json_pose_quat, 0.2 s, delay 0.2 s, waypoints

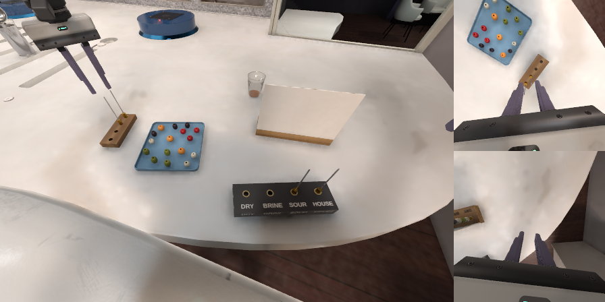R 599 -395 177, 0 0 -100, -24 -97 0, 30. L 457 553 175, 0 -1 -100, -87 50 0, 32. Base. Head 20 51. Camera 142 26 443, 60 22 -77, 34 -94 0
{"right": {"position": [0.599, -0.395, 0.177], "rotation": [0.000, 0.993, -0.120, 0.002], "gripper": 0.030}, "left": {"position": [0.457, 0.553, 0.175], "rotation": [0.004, 0.502, -0.865, 0.003], "gripper": 0.032}, "base": [0.000, 0.000, 0.000], "head": [0.347, 0.883]}

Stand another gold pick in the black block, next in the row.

{"right": {"position": [0.599, -0.395, 0.178]}, "left": {"position": [0.459, 0.563, 0.167], "rotation": [0.002, 0.502, -0.865, -0.002]}}
